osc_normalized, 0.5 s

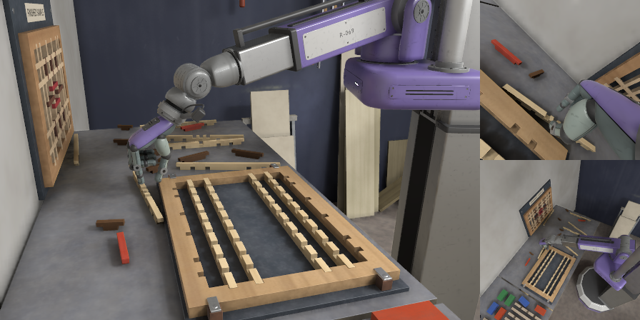R 638 361 857, 0 0 -100, 90 43 0, 7, tips 15 29 122, 15 66 123, 6 36 86, -9 31 78, -18 32 70. Base. Camera 399 1187 1202, 5 -94 -34, -100 -5 0

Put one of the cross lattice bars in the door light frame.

[0.098, -0.097, -0.098, 0.009, 0.005, 0.022, 0.85, 0.000, 0.000, 0.000, 0.000, 0.000, 0.000, 0.000, 0.000, 0.000, 0.000, 0.000, 0.000, 0.000, 0.000, 0.000, 0.000, 0.000, 0.000]
